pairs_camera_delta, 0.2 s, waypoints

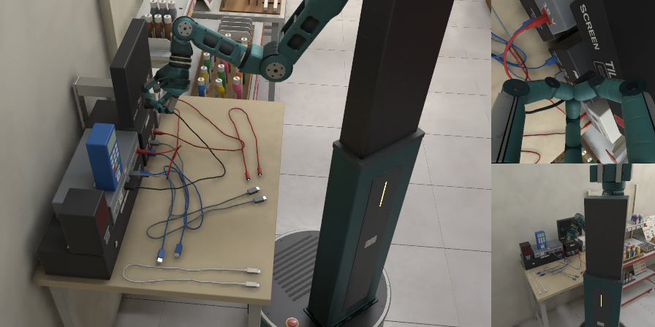R -254 -162 1619, -52 60 60, -42 -80 43, 0, tips 0 -6 138, 7 4 135, -10 6 137. Base. Camera 1220, 1 -72 -69

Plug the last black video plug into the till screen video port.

position x=-3 y=+0 z=+0 rotation rx=+0.0 ry=-0.1 rz=-0.2 grip=+1 thumb thumb_x=+0 thumb_y=+16 thumb_z=-12 index index_x=-13 index_y=-7 index_z=-12 middle middle_x=+18 middle_y=-11 middle_z=-16 | base forward=+0 left=+0 turn_left=+0.0
